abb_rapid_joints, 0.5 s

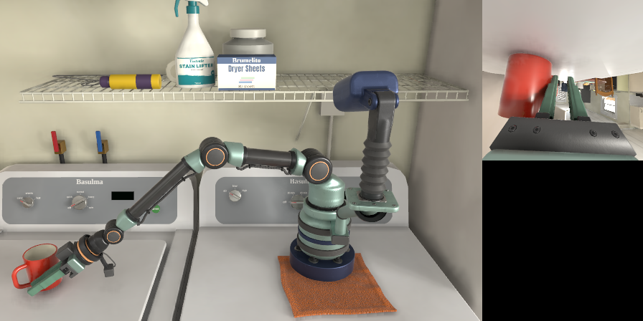R joints -20 73 58 -8 0, 688 253 35, 79 29 -54, -34 94 0, 18. Camera 83 966 649, 14 -93 -35, -99 -14 -1
MoveAbsJ [-20.2,72.5,58.5,-8.3,0.1], vmax, fine, tool0;
g_MoveTo 18.4;

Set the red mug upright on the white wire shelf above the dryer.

MoveAbsJ [-17.7,66.6,70.9,-14.8,0.1], vmax, fine, tool0;
g_MoveTo 18.5;
